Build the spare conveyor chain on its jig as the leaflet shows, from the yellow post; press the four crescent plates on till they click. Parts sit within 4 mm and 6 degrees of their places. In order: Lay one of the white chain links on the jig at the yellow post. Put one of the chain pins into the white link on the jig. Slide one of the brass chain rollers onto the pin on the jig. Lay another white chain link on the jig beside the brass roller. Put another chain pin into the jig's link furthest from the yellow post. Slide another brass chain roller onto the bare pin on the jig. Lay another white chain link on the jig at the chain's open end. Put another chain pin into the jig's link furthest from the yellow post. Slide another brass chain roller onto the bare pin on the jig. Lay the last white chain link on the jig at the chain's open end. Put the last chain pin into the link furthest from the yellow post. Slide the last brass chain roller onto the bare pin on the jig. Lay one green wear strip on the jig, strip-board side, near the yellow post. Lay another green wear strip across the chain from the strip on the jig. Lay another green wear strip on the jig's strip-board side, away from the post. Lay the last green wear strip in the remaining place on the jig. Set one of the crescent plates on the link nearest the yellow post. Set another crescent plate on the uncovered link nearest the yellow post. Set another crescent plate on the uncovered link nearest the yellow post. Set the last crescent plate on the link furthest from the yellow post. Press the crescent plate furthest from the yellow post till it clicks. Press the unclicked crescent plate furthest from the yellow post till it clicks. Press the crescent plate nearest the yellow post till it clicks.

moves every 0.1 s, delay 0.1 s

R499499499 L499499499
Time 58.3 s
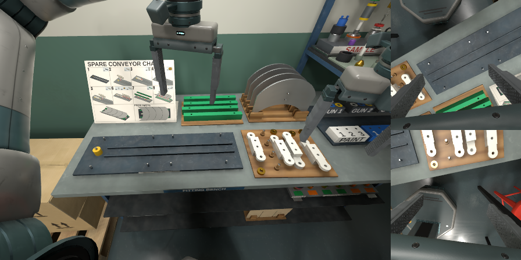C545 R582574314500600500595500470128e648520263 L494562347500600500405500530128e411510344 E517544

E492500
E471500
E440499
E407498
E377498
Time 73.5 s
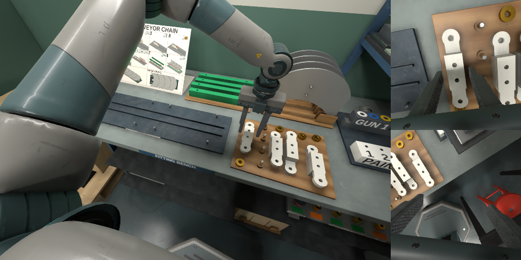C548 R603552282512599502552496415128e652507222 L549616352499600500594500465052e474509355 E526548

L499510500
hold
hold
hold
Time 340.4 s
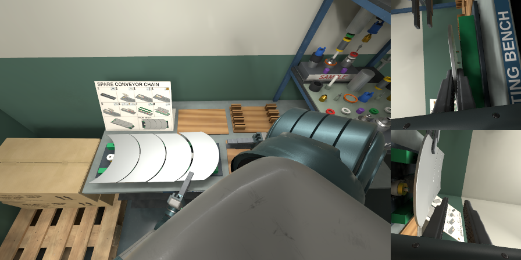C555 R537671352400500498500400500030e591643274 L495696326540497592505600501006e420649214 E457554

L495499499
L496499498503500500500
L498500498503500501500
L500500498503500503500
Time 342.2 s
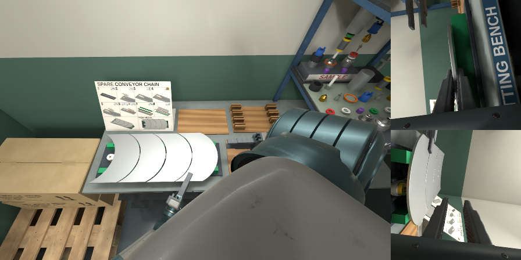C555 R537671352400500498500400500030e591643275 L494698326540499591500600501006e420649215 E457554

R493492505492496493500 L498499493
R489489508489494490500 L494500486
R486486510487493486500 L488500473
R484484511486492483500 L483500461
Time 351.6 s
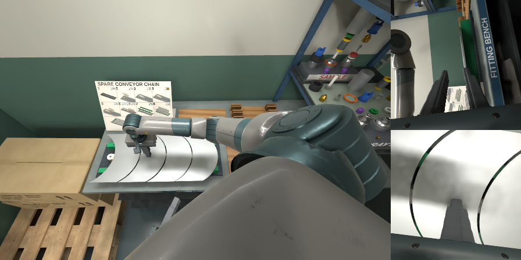C555 R438697351500600500400500498000e523629344 L480693295540497591501600503030e403643189 E457554

R463479498
R448488497
R440495497
R437498498
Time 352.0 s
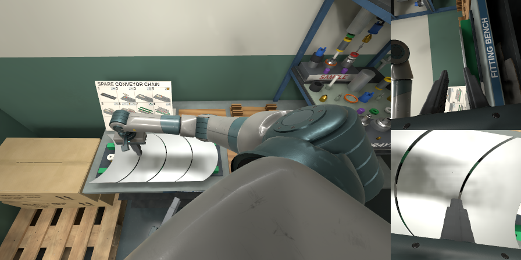C555 R425692350500600500400500498000e513627344 L481693295540497591501600503030e403643189 E457554

R441500498
R454506499
R470514498
R485518499
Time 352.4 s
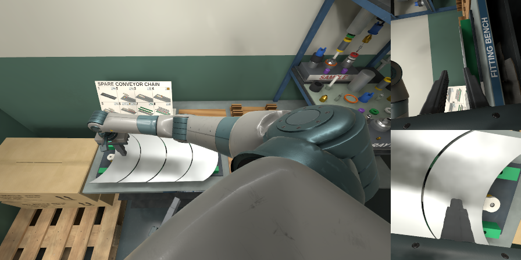C555 R407693350501600500400501498000e493621339 L481693295540497591501600503030e403643189 E457554

R495519500
R499517500
R501516500
R502518500 L501500500
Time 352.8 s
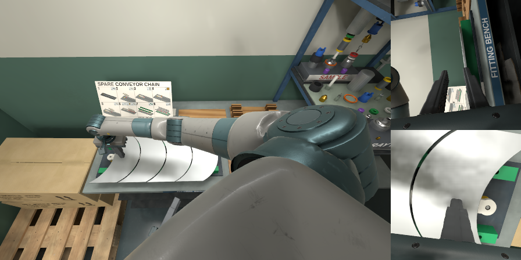C555 R404698350500600500400500498000e487620336 L481693295540497591501600503030e403644189 E457554

R502521500
R502521500
hold
hold
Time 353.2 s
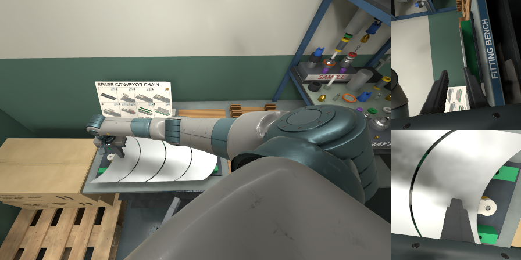C554 R402698351500600500400500498000e485619337 L480693296540496591501600503030e402644191 E457554

R502515500
R502508500
R502494500
R501476500500500500540
R501456500501500500540e505494511
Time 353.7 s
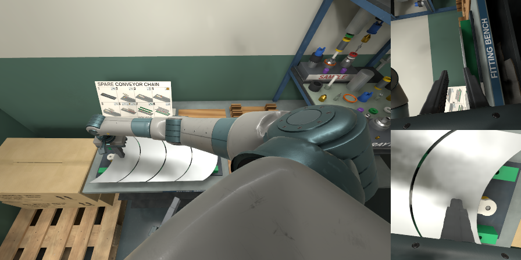C555 R404698350500600500400500498000e486619336 L481693295540497591501600503030e403644190 E457554

R502439499501500501540e504485519
R503439498500500500530e502479522
R503446499500500500500e499477521
R501459500e497480516
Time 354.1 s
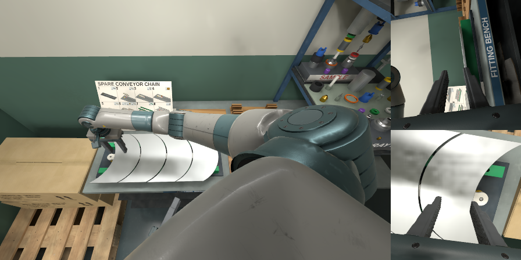C555 R404682350500600501400500498064e489616341 L481693295540497591501600503030e403643189 E457554

R501472500e497485512
R501485500
hold
hold
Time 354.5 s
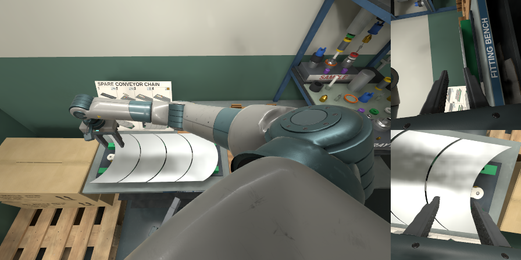C555 R404670350500600501400500498064e489611346 L481693295540497591501600503030e403644189 E457554

R501499499
R501499499
hold
hold
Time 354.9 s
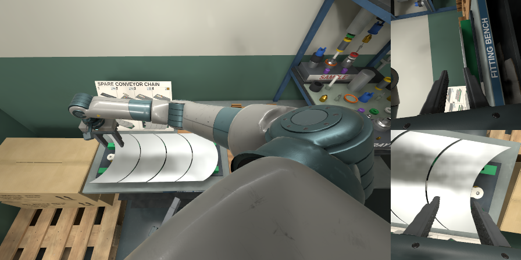C555 R404670350500600501400500498064e489610346 L481693295540497591501600503030e403644189 E457554

hold
hold
hold
hold
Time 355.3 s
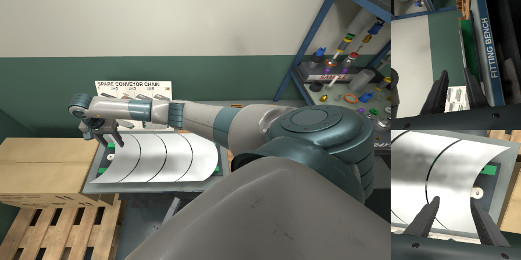C555 R404670350500600501400500498064e489610346 L481693295540497591501600503030e403644189 E457554

done
